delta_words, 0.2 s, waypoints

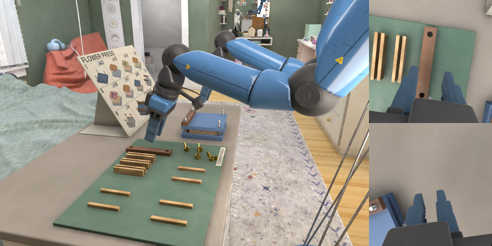R 70 280 1007, -31 94 15, 44 0 90, 20. L -93 296 696, -33 94 11, 29 -1 96, 37. Base. Camera 362, -1 36 93, 100 2 0

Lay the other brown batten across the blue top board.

R right 0 L left 1 down 7 near 6 ccw 2 B500500500
